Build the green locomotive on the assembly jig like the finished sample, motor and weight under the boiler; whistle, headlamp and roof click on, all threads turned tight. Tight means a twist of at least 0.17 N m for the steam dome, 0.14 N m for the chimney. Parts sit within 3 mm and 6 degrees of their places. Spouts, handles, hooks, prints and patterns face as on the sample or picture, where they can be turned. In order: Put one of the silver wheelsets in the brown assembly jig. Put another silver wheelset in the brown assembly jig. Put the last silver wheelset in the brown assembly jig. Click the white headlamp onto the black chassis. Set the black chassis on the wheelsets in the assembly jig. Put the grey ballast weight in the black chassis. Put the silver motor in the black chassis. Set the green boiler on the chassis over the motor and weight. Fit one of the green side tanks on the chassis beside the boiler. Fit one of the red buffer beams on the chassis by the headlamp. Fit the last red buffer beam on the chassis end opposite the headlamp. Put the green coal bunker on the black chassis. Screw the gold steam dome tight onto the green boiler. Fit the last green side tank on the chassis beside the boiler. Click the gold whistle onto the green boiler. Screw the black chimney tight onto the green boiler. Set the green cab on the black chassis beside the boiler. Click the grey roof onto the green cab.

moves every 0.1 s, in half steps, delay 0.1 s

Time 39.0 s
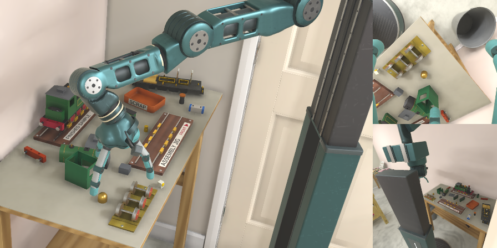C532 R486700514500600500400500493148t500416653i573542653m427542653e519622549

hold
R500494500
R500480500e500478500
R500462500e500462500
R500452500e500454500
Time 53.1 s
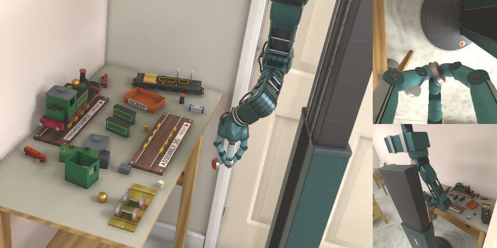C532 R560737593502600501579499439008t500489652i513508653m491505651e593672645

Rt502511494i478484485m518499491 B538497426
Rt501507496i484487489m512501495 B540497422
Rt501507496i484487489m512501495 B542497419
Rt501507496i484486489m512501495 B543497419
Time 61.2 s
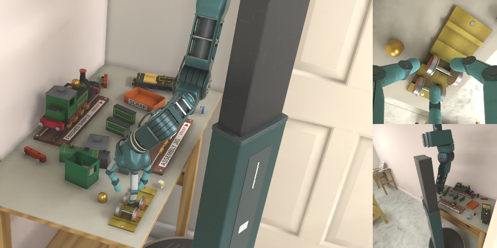C532 R494741546500600500596500473045t500469652i528516653m474515653e530681604

R500516500t500504500i496497500m505497500
R500510500t500504500i496497500m505497500
R500506500t500504500i496497500m505497500
Rt500504500i496497500m505497500
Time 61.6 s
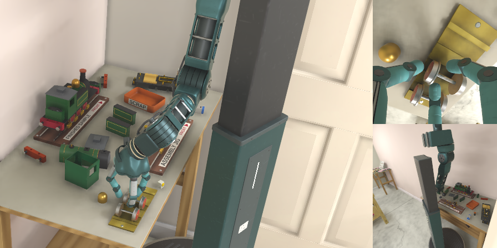C532 R494744546500600500596500473034t500474652i523513653m479512653e530681604

Rt500504500i496497500m505497500
Rt500504500i495497500m505497500
Rt500504500i495497500m505497500
Rt500504500i495497500m505497499
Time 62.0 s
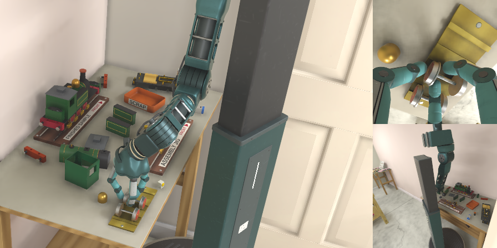C532 R494744546500600500596500473022t500479652i517510653m485509653e530681604

Rt500504500i495497500m505497499
Rt500505500i495497500m505497500
Rt500499500i495497500m501500500
Rt500499500i495497500
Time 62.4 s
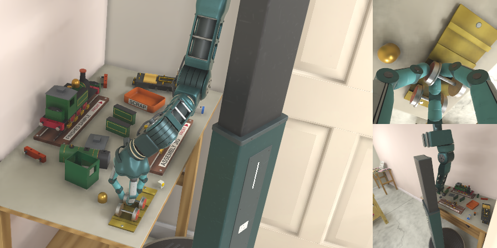C532 R494744546500600500596500473013t500483653i512507653m489506653e530681604

Ri494496499
Ri494496499
Rt500505498i494497496m506497497
Rt500511495i488493491m513492492
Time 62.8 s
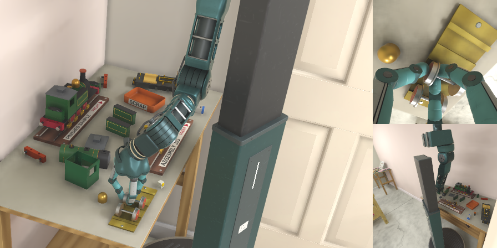C532 R494744546500600500596500473011t500481653i509505654m489507653e530681604

Rt500516492i481489486m520488487
Rt500512495i486492491m515491491
Rt500511495
Rm514492492
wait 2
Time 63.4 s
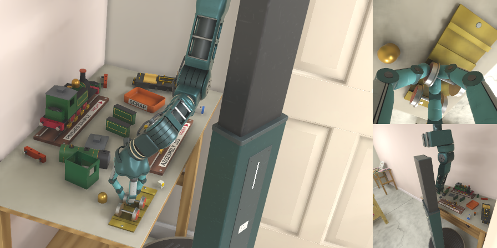C532 R494744546500600500596500473008t500483652i508505652m490506652e530681604

R500486500
R501474504500498500500
R501466520496494498500
R503466544492492496500
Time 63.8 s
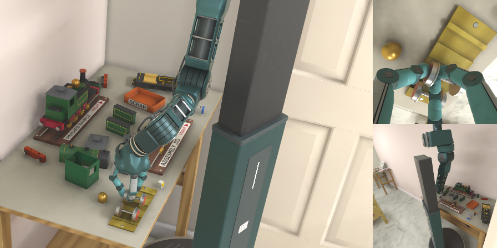C532 R494740547500600499597499475008t500483652i508505652m490505652e531682606

R506470570491490495500t500512494i484491490m516490490
R508474592491488495500t500514493i482490488m518489488
R511478608492488496500t500516492i480489487m519488487
R513482616495490497500m519488487
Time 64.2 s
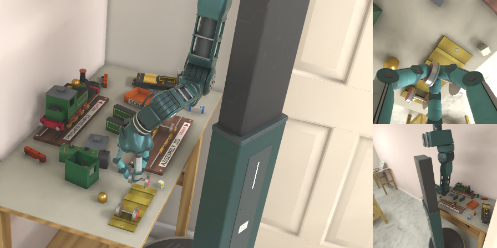C532 R496734567504600492598495483007t500484652i508505652m491505652e536686626

R514486618496492498500m519488487
R515488619497494497500
R517490618
R517492618503502500500
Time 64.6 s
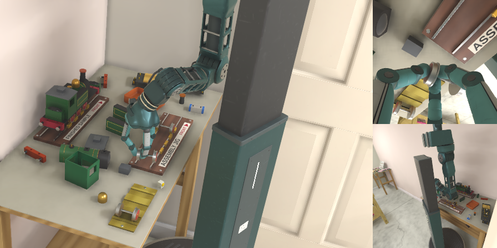C532 R499732589506599490599492487007t500484652i508505652m491505652e549684647

R518494617505506503500
R520496616505508503500
R521498607508512504500
R520502597508514504500
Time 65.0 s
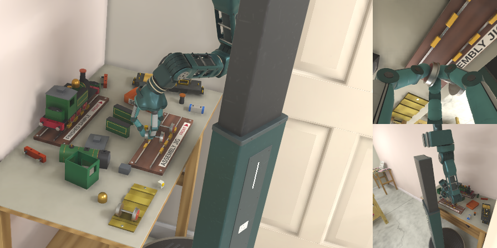C532 R504731613504600493598495481007t500484652i508505652m491505652e567677657

R516508583509514505500
R514514571508514504500
R512520552508510504500
R509526536506508501500m519488486
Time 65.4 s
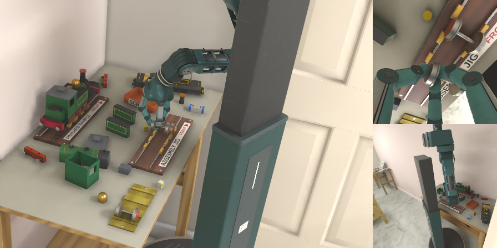C532 R507733627501600498596499472007t500484652i508505652m491505652e582671654

R504528520503504500500m519488486
R501524507i481489487m519488487
R500514500t500511495i486493492m513491492
Rm513491492
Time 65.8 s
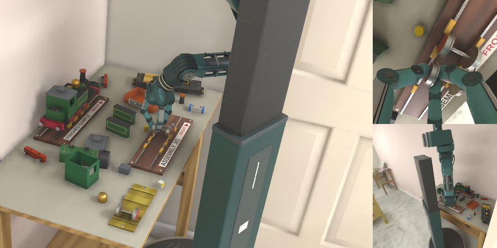C532 R508738630501600500595499470008t500484652i508505653m491505652e584671652

Ri486493491m513491491
Rm513490491
Rm513490491
R497506500499502496500i486493491m513490491
R496512498499502493500i486493491m513490491
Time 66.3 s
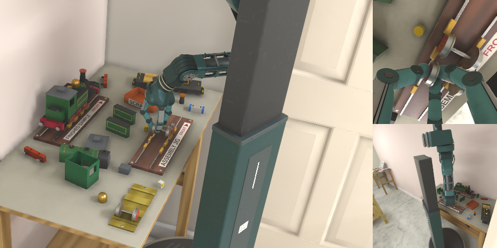C532 R507739630502600499595498470008t500484652i508505653m491505652e583671651

R497514500i486493491m513490491
R500512500m513490491
R500508500m513490491
R500506500m513490492
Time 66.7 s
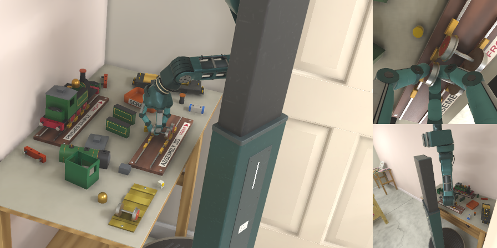C532 R507741630504600499595496469008t500484652i508505653m491505652e582672649

Ri486493492m513490492
Rm513490491
Ri486493492m513490491
Ri486493491m513490491
R500500500t500508496i489495494m510492494
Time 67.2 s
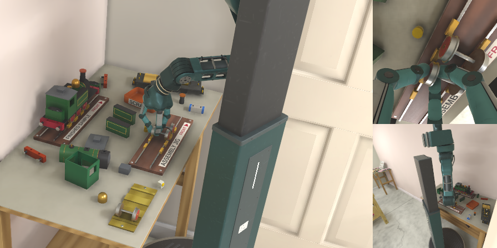C532 R507742630504600499595496469008t500483652i508505653m490505652e582672649

Rt500503499i496498498m504497498
R500498500t500499500i501500500m499500500
Rt500499500i501501500m499501500
Rt500498500i501501500m499501500
Rt500498500i502501500m498501500
Rt500495499i506504499m494504499
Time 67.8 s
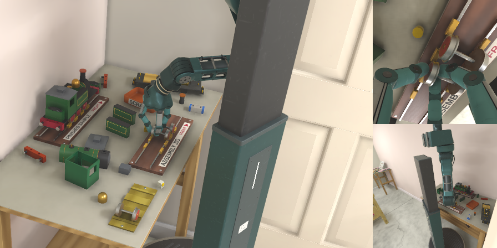C532 R507741630504600499595496469013t500481653i510506653m489507653e582672649

Rt500490500i514508499m486508499
Rt500485500i517510500m484509500
Rt500486500i515509500m486508500
Rt500493500
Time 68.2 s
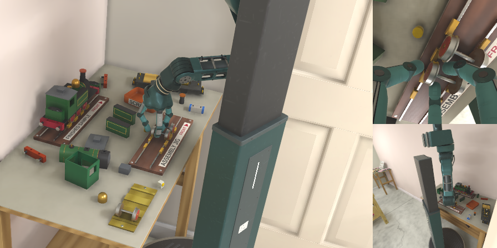C532 R507741630504600499595496469042t500468652i524514652m475514652e582672649

Rt500499500m496502500
hold
R500498500
R500494500
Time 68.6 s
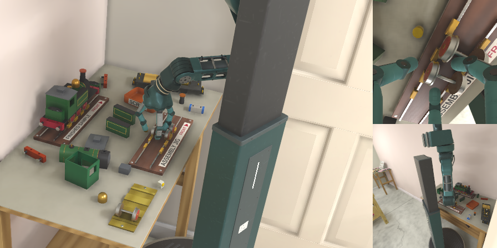C532 R507741630504600499595496469054t500464652i530518652m470517652e582672649

R500484500
R500474497499498498500
R495462481499494498500
R489454462497488497500
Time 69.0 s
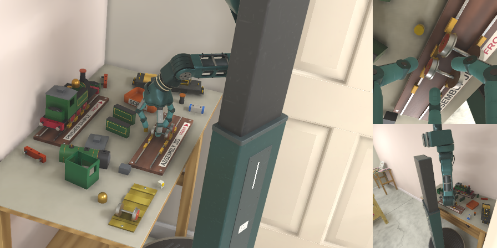C532 R507736628504600499596495471054t500464652i530518652m470517652e582672650

R482456434495484497500
R479462414492480496500
R476472395492482496500
R474482387492484496500
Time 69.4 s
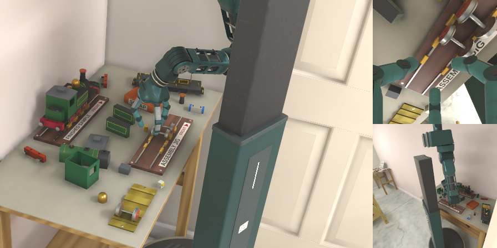C532 R503728612507600495598493483054t500464652i530518652m470517652e565678655

R476490383493488498500
R479494383494492499500
R480498382
R480502382497500500500
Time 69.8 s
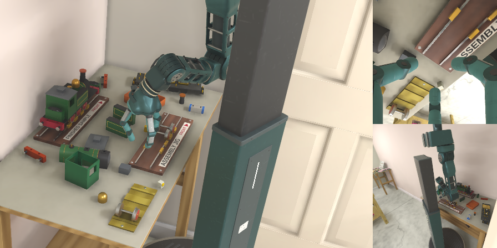C532 R497727585508599492599492490054t500464652i530518652m470517652e547685643

R483504382497504500500
R483504382498506501500
R484506383503508503500
R484508386504510505500
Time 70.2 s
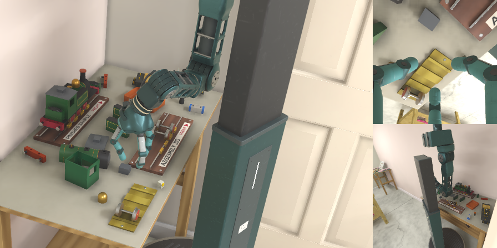C532 R494728563506600492599493486054t500464652i530518652m470517652e535685623

R486510395504510505500
R488512404504510505500
R491514417505510503500
R493516428505510503500
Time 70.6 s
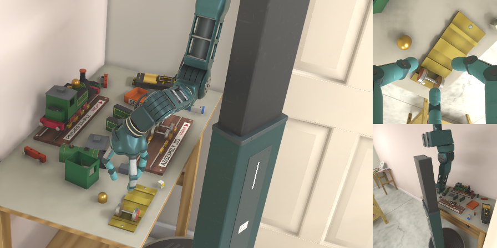C532 R491731543503600496598496479054t500464652i530518652m470517652e529680603

R494520443505508503500
R496522457504508505500
R497520474504506505500
R499516486
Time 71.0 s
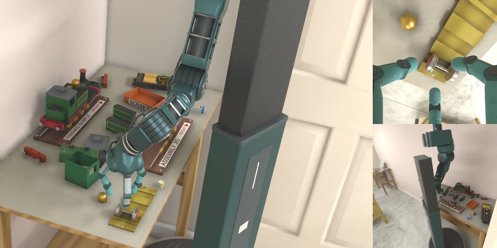C532 R490735534500600500596500473054t500464652i530518652m470517652e527675592

R501510494
R500504500500500500500
R501500502
hold
R500504500t500503500i498499500m501499500
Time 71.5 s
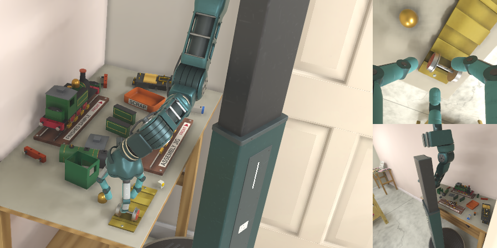C532 R490736533500600500596500473054t500464652i530518652m470517652e527675591

R500518500t500505500i496498500m503498500
R501534502t500505500
R501536502t500505500i496498500m503498500
R500526500t500505500i496498500m503498500
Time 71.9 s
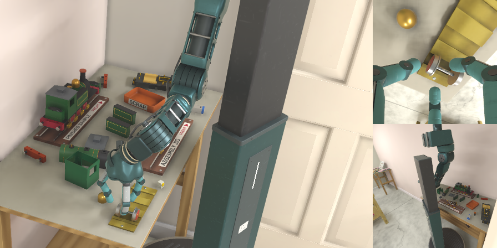C532 R490741533500600500596500473046t500469652i527516652m472516652e527674591

R500516500t500505500i496498500m503498500
R500510500t500505500i496498500m503498500
R500506500t500505500i496498500m503498500
Rt500505500i496498500m503498500
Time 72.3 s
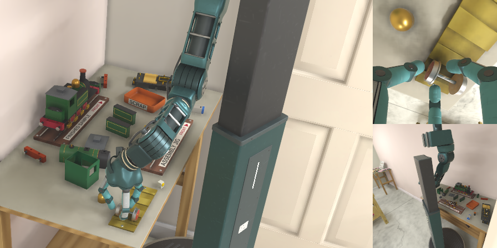C532 R490744533500600500596500473036t500476652i523513652m476514652e526674590

Rt500505500i496498500m503498500
Rt500505500i496498500m503498500
Rt500505500i496498500m503498500
Rt500505500i496498500m503498500
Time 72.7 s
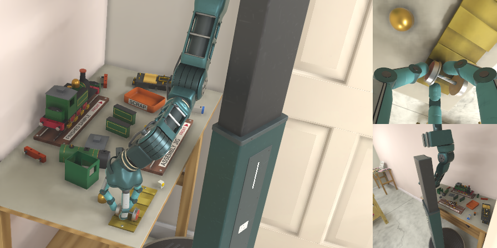C532 R490744533500600500596500473025t500482652i518511652m479512652e526674590

Rt500505500i496498500m503498500
Rt500505500i496498500m503498500
Rt500499500i501500500m503498501
Rm504498500
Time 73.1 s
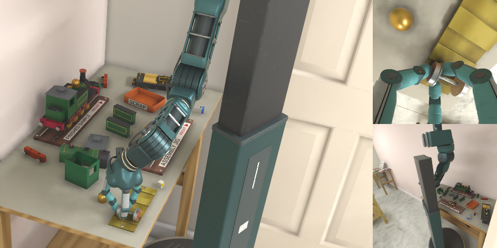C532 R490744533500600500596500473018t500486653i516509653m482510652e526674590

Rm505497500
Rm505497500
Rt500502499i498499499m501499499
Rt500509496i491495495m508496495
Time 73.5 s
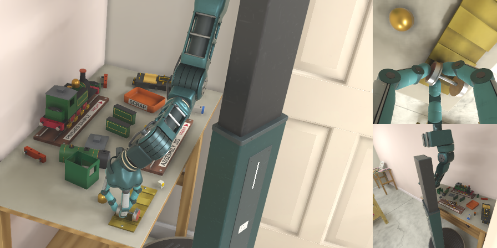C532 R490744533500600500596500473017t500484653i517510653m486508653e526674590

Rt500514493i484491491m514492490
Rt500517491i481489489m518489488
Ri484491491
Ri487492492m515491491
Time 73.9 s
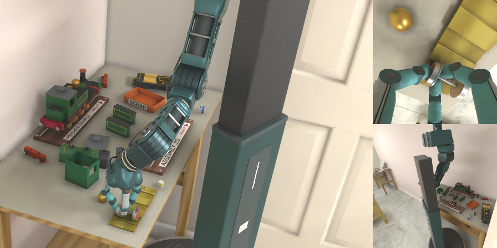C532 R490744533500600500596500473010t500486652i511506650m489506650e526674590

Rm514491492
Ri488492493m513491492
Ri488492493m513491492
R498498501i488491492m513490491
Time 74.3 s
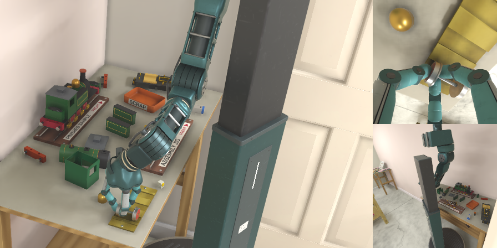C532 R490744533500600500596500473009t500486652i511506650m490506650e526674590

R499490506i488491492m513490491
R501482514498498501500i488491492m512490491
R504474530i489491492m512490491
R507472549497498503500i489491493m512489492
